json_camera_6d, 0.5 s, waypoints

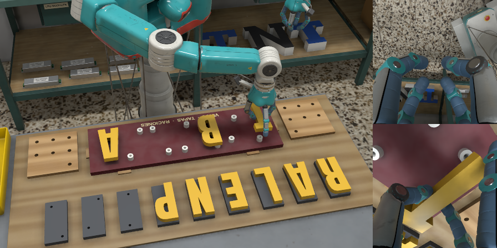R 225 -25 1440, -2 69 72, 98 -12 14, 16, tips 0 -12 122, 80 0 121, 0 17 123, -75 0 122. L 373 -345 1608, 0 68 73, -49 64 -59, 26, tips 0 20 123, 20 0 123, 0 -20 123, -19 0 123. Base. Camera 1115, 0 -69 -73
{"right": {"position": [0.225, -0.025, 1.440], "rotation": [-0.187, -0.713, 0.676, 0.982, -0.124, 0.141], "gripper": 0.016, "thumb": [0.000, -0.012, 0.122], "index": [0.080, 0.000, 0.121], "middle": [0.000, 0.017, 0.123], "ring": [-0.075, 0.000, 0.122]}, "left": {"position": [0.373, -0.345, 1.608], "rotation": [0.869, 0.359, -0.340, -0.494, 0.635, -0.593], "gripper": 0.026, "thumb": [0.000, 0.020, 0.123], "index": [0.020, 0.000, 0.123], "middle": [0.000, -0.020, 0.123], "ring": [-0.019, 0.000, 0.123]}, "base": [0.000, 0.000, 0.000]}

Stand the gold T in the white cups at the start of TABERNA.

{"right": {"position": [0.223, -0.007, 1.460], "rotation": [-0.187, -0.707, 0.682, 0.982, -0.157, 0.107], "gripper": 0.001, "thumb": [0.000, 0.018, 0.097], "index": [0.084, 0.000, 0.118], "middle": [0.000, -0.028, 0.075], "ring": [-0.075, 0.000, 0.122]}, "left": {"position": [0.373, -0.345, 1.608], "rotation": [0.869, 0.358, -0.340, -0.494, 0.636, -0.593], "gripper": 0.026, "thumb": [0.000, 0.020, 0.124], "index": [0.020, 0.000, 0.123], "middle": [0.000, -0.020, 0.123], "ring": [-0.019, 0.000, 0.123]}, "base": [0.000, 0.000, 0.000]}
